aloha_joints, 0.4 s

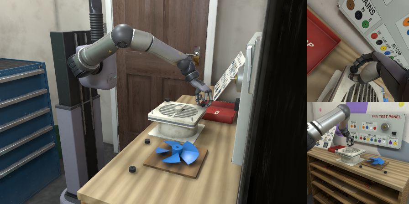R joints 123 11 46 85 -92 -52 85, 600 -8 110, 0 0 -100, 98 -20 0, 26, tips 12 20 104, 20 59 105, 5 59 105, -8 34 55. Torso joints 696. Base. Camera 803 -1007 463, -38 86 -33, 91 41 0
[2.146, 0.197, 0.803, 1.479, -1.600, -0.908, 1.487, 0.33, 0.012, 0.020, 0.104, 0.020, 0.059, 0.105, 0.005, 0.059, 0.105, -0.008, 0.034, 0.055, 0.696, 0.000, 0.000, 0.000]

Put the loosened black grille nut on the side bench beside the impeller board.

[1.999, -0.129, 0.763, 0.970, -1.294, -1.476, 2.025, 0.33, 0.013, 0.020, 0.104, 0.020, 0.058, 0.105, 0.005, 0.059, 0.105, -0.008, 0.034, 0.055, 0.697, 0.000, 0.000, 0.000]
